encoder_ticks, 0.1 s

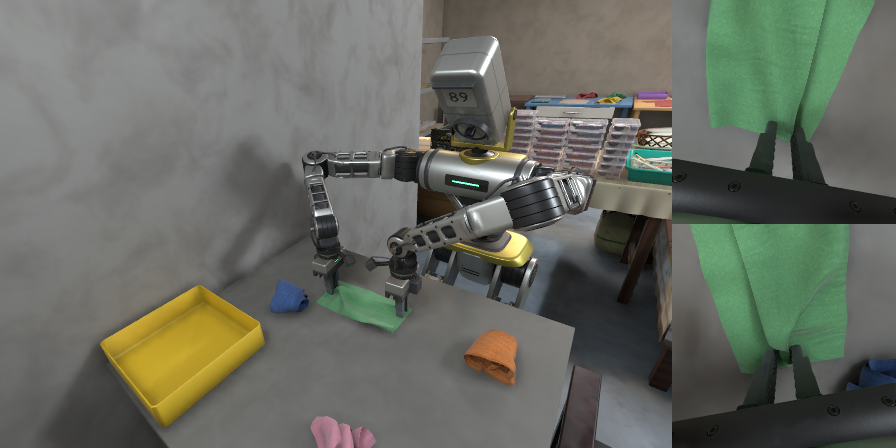R joints 97 57 -114 111 86 -71 -47, 404 -255 16, 0 0 -100, 98 18 0, 19. L joints 106 1 -122 99 103 -57 9, 360 -37 18, 1 0 -100, -99 -15 -1, 18. Torso joints 331. Base. Camera 943 330 637, -63 -63 -45, -68 73 -8
3148,2700,751,3315,3031,1235,1517,19,3258,2054,662,3175,3223,1398,2147,18,331,0,0,2048

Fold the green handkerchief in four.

3148,2711,749,3333,3024,1233,1526,34,3261,2051,664,3189,3217,1401,2165,33,331,0,0,2048
